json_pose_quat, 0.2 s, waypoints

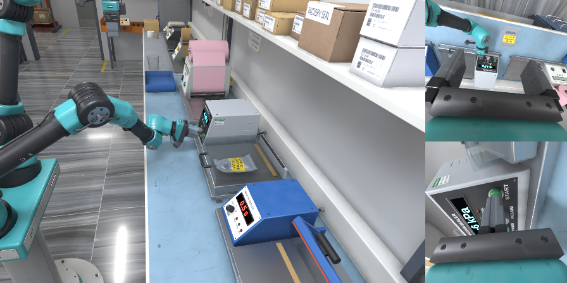R 786 169 949, 95 -1 -31, -31 1 -95, 0. L 478 230 1390, 0 0 -100, 0 100 0, 94. Camera 590 -902 1605, 22 82 -54, 97 -22 6
{"right": {"position": [0.786, 0.169, 0.949], "rotation": [0.412, -0.567, 0.577, -0.419], "gripper": 0.000}, "left": {"position": [0.478, 0.230, 1.390], "rotation": [0.000, 0.000, 1.000, 0.000], "gripper": 0.094}}

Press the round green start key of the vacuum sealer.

{"right": {"position": [0.746, 0.166, 0.972], "rotation": [0.405, -0.573, 0.584, -0.408], "gripper": 0.040}}
